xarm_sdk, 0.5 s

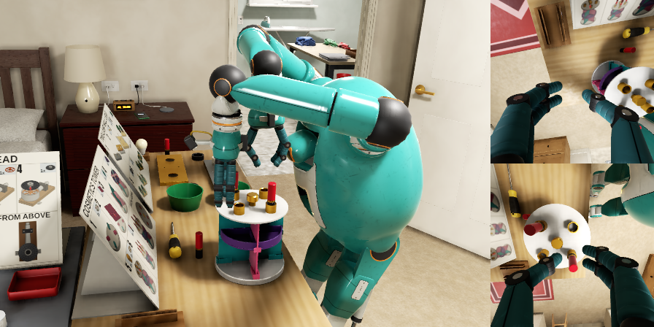R 313 204 1101, -5 -1 -100, -100 -4 5, 30, tips 0 -24 145, 12 23 146, -12 23 147. L 452 388 1101, 0 -1 -100, -23 -97 1, 29, tips 0 24 146, 12 -23 147, -12 -23 147. Base. Camera 625 1259 1524, -22 -90 -37, -97 23 3
right.set_servo_cartesian([312.6, 204.3, 1101.4, 176.9, -0.4, -87.8])
right.set_gripper_position(201)
right.move_thumb(0.0, -23.9, 145.5)
right.move_index(11.5, 22.9, 146.4)
right.move_middle(-11.5, 23.1, 146.8)
left.set_servo_cartesian([452.0, 387.6, 1100.5, 179.5, -0.4, -13.5])
left.set_gripper_position(198)
left.move_thumb(0.0, 23.6, 145.6)
left.move_index(11.5, -22.8, 146.6)
left.move_middle(-11.5, -22.9, 146.6)
base.move(0.0, 0.0, 0.0)

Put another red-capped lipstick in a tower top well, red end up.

right.set_servo_cartesian([312.9, 204.1, 1101.3, 176.9, -0.4, -87.8])
right.set_gripper_position(202)
right.move_thumb(0.0, -24.1, 145.0)
right.move_index(11.5, 23.5, 146.3)
right.move_middle(-11.5, 23.0, 147.0)
left.set_servo_cartesian([452.2, 387.4, 1100.5, 179.5, -0.4, -13.5])
left.move_thumb(0.0, 23.9, 145.7)
left.move_index(11.5, -22.6, 147.0)
left.move_middle(-11.5, -23.3, 147.1)
base.move(0.9, -30.2, 0.0)
